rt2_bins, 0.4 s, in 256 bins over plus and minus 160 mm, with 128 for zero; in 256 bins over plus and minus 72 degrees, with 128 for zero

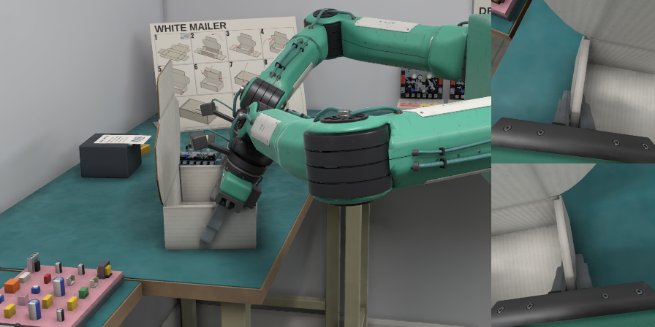R 621 -190 22, 46 -2 -89, -2 -100 1, 9. L 627 60 29, 48 -1 -88, -2 -100 0, 10. Base. Camera 549 1372 524, 1 -96 -27, -100 0 -2

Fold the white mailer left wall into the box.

0 128 128 128 128 128 128 245 128 128 118 128 128 128 239 128 128 128
